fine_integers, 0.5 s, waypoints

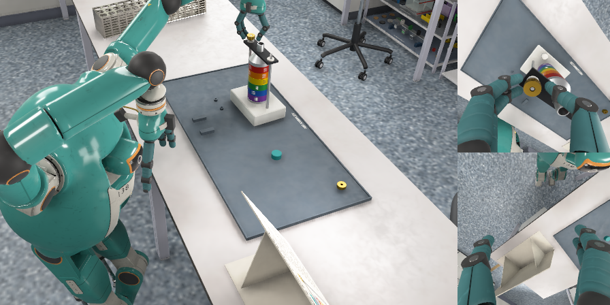R 319 -191 367, 0 0 -100, 1 100 0, 126, tips 0 -75 146, 12 74 147, -12 74 147. L 399 607 278, 0 1 -100, 96 -28 0, 35, tips 0 27 145, 12 -25 146, -12 -25 147. Base. Camera 630 -973 1108, -14 74 -65, 98 20 1
31904,-19147,36696,89,31374,-3,12610,0,-7490,14558,1151,7364,14674,-1152,7364,14674,39923,60691,27768,-25065,-18874,-98,3494,0,2675,14510,1151,-2516,14644,-1151,-2541,14655,0,0,0

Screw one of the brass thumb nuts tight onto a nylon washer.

31931,-19087,36728,90,31376,-4,12610,0,-7487,14559,1151,7361,14675,-1152,7361,14675,39827,60886,27663,-10466,-29596,-79,3470,0,2686,14507,1151,-2526,14638,-1152,-2495,14657,-4,-8,-2
